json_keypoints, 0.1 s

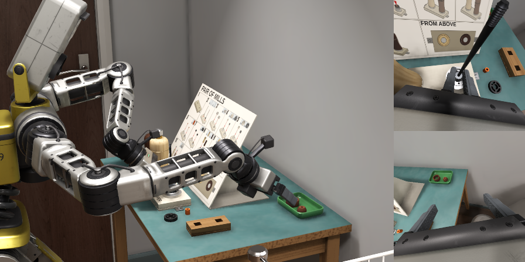R 557 -435 152, 69 29 -66, 39 -92 0, 110. L 410 -66 57, 70 -24 -67, -33 -95 0, 17. Base. Camera -79 -1690 773, 32 90 -31, 94 -34 -2
{"right": {"points": [473.8, -469.7, 231.7, 531.2, -374.8, 152.3, 581.9, -494.4, 152.2]}, "left": {"points": [326.1, -37.0, 137.8, 403.9, -83.6, 57.0, 416.1, -48.2, 57.0]}, "base": [0.0, 0.0, 0.000]}

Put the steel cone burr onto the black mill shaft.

{"right": {"points": [474.0, -470.0, 231.5, 531.1, -374.9, 152.0, 582.1, -494.4, 151.8]}, "left": {"points": [326.3, -37.0, 137.3, 405.3, -79.5, 56.3, 414.7, -52.3, 56.3]}}
